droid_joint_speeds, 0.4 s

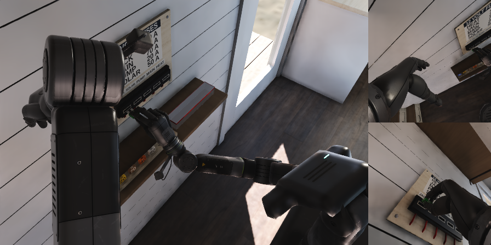R joints 38 20 -39 97 -98 -41 107, 625 -117 179, 100 -1 10, -10 8 99, 2, tips 17 38 124, 24 56 126, 6 54 124, -10 43 56, -22 42 51. L joints 156 23 -99 60 -71 101 -142, 453 151 505, 0 0 -100, -100 0 0, 96, tips 15 12 123, 21 -106 124, 4 -106 125, -13 -107 122, -28 -104 102. Torso joints 236. Base. Camera 127 289 906, 38 -51 -77, -79 -61 1

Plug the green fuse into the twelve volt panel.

[0.07, -0.01, -0.02, -0.10, -0.04, 0.01, 0.06, 1.00, -0.004, -0.001, 0.001, 0.001, -0.002, -0.002, 0.000, 0.000, 0.000, 0.000, 0.000, 0.000, 0.000, 0.000, 0.000, 0.00, 0.00, 0.00, 0.00, 0.00, 0.00, 0.00, 0.00, 0.000, 0.000, 0.000, 0.000, 0.000, 0.000, 0.000, 0.000, 0.000, 0.000, 0.000, 0.000, 0.000, 0.000, 0.000, 0.000, 0.000, 0.000, 0.000]
